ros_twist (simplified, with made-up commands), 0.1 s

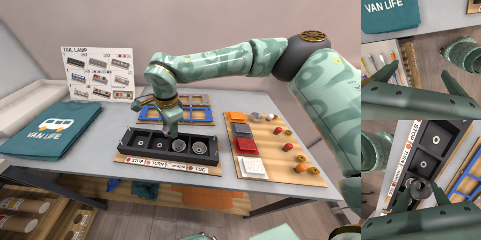R 488 -52 904, 0 -1 -100, 95 31 -1, 55. L 425 445 993, 0 0 -100, -66 -75 -1, 110. Base. Head -14 46. Camera 204 -20 1242, 68 -17 -72, -25 -97 0

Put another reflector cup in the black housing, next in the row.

right_twist: {linear: {x: 0.007, y: 0.128, z: -0.062}, angular: {x: 0.00, y: 0.00, z: 0.00}}
right_gripper: {position: 0.052}
left_twist: {linear: {x: 0.000, y: 0.000, z: 0.000}, angular: {x: 0.00, y: 0.00, z: 0.00}}
left_gripper: {position: 0.110}
cmd_vel: {linear: {x: 0.000, y: 0.000}, angular: {z: 0.00}}
head: {pan: 0.00, tilt: 0.00}
